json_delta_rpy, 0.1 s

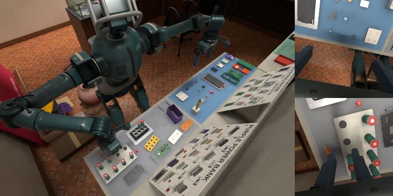R 391 -310 102, 0 3 -100, 100 0 0, 29. L 353 335 234, 0 0 -100, 0 -100 0, 110. Base. Camera 669 -351 778, -46 40 -79, 66 75 0

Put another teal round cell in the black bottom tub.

{"right": {"position": {"x": 2.2, "y": -11.5, "z": -4.1}}}
